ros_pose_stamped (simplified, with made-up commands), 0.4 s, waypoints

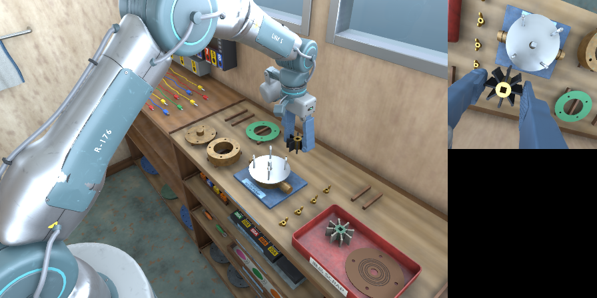R 685 111 138, 0 0 -100, 2 100 0, 58. Base. Camera 162 -356 676, 41 65 -64, 80 -59 -8
pose: {position: {x: 0.6847, y: 0.1109, z: 0.1381}, orientation: {x: 0.008, y: 1.000, z: 0.000, w: 0.002}}
gripper: {position: 0.0575}
base: {forward: 0.0000, left: 0.0000, turn_left: 0.000}

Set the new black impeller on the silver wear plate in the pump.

pose: {position: {x: 0.6077, y: 0.1440, z: 0.1350}, orientation: {x: 0.006, y: 1.000, z: 0.001, w: -0.001}}
gripper: {position: 0.0570}
